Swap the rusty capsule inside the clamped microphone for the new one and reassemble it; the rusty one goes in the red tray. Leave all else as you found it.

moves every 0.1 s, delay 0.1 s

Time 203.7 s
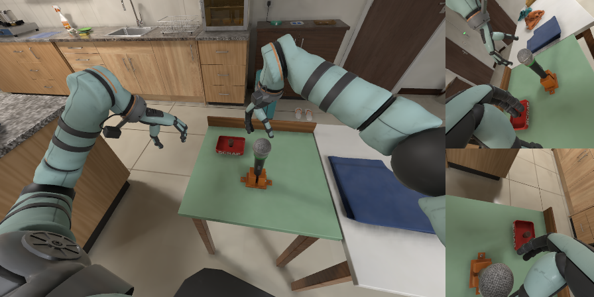C547 R524579343524591467446541574079t511493604i519584605m504586606e573543282 L460581335500600500409500458051t513492604i518430605m504429605e395585295

R526479458500487500500t501500500m500499500
R526484456499487500500
R523485458499488500500
R519488465499490500500
R514491474498493500500
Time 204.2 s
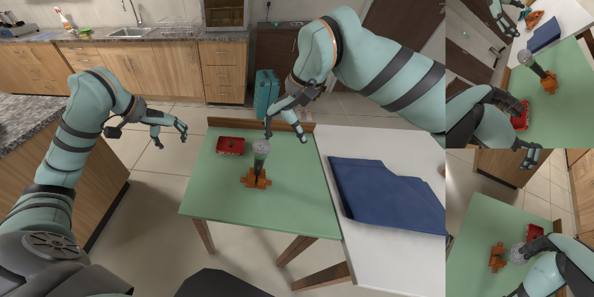C547 R537570322531592475431540560080t512493604i518586605m504586606e594541274 L460581336500600500409500458051t513492604i518430605m504429605e394585296

R509494483498495500500
R505497492
R502499497
hold
hold
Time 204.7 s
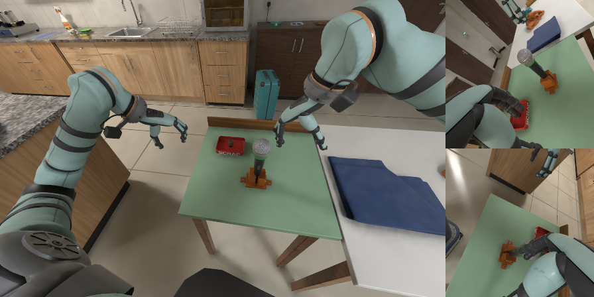C547 R540568317532591475428541556080t512493604i518586605m504586606e597541272 L460581336500600500409500458051t513492604i518430605m504429605e394585296

hold
hold
hold
hold
hold
